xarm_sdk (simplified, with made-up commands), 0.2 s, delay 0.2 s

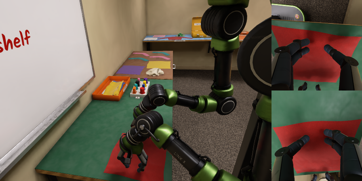R 384 -111 44, -1 0 -100, -100 4 1, 34, tips 0 -26 145, 12 25 147, -12 25 147. L 390 82 42, -1 0 -100, 100 -1 -1, 34, tips 0 26 146, 12 -25 147, -12 -25 147. Base. Camera 250 513 614, 22 -86 -46, -97 -22 -6
right.set_servo_cartesian([384.3, -111.1, 43.9, 179.5, 0.0, -92.2])
right.set_gripper_position(232)
right.move_thumb(0.0, -26.4, 145.3)
right.move_index(11.5, 24.8, 146.5)
right.move_middle(-11.5, 25.4, 147.1)
left.set_servo_cartesian([390.4, 81.9, 42.1, -179.5, 0.0, 89.6])
left.set_gripper_position(229)
left.move_thumb(0.0, 26.3, 145.5)
left.move_index(11.5, -24.8, 146.6)
left.move_middle(-11.5, -24.8, 146.7)
base.move(0.0, 0.0, 0.0)

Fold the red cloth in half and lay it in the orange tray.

right.set_servo_cartesian([383.8, -111.6, 24.6, 179.6, 0.0, -92.3])
right.set_gripper_position(231)
right.move_thumb(0.0, -26.0, 145.2)
right.move_index(11.5, 25.1, 146.5)
right.move_middle(-11.5, 25.1, 147.2)
left.set_servo_cartesian([389.2, 81.5, 22.7, -180.0, 0.0, 89.1])
left.set_gripper_position(230)
left.move_thumb(0.0, 26.9, 145.5)
left.move_index(11.5, -25.5, 146.6)
left.move_middle(-11.5, -25.3, 146.6)
base.move(-0.1, -0.1, 0.0)
